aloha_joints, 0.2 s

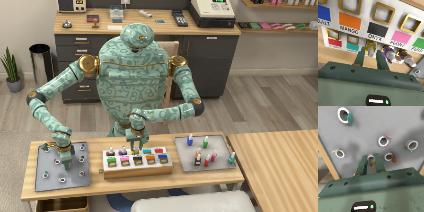R joints 55 59 -54 102 105 -110 -32, 476 -337 23, 1 0 -100, -97 -23 -1, 22. L joints 91 12 -92 98 117 -107 124, 435 9 77, 0 0 -100, 7 -100 0, 32. Torso joints 318. Base. Camera 1553 -163 1268, -76 18 -62, 15 98 9
[1.595, 0.208, -1.608, 1.710, 2.044, -1.868, 2.166, 0.29, 0.958, 1.032, -0.937, 1.774, 1.835, -1.925, -0.562, 0.20, 0.318, 0.000, 0.000, 0.000]

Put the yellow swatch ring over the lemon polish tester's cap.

[1.602, 0.207, -1.607, 1.712, 2.050, -1.869, 2.169, 0.29, 0.962, 1.034, -0.938, 1.780, 1.840, -1.932, -0.564, 0.00, 0.318, 0.000, 0.000, 0.000]
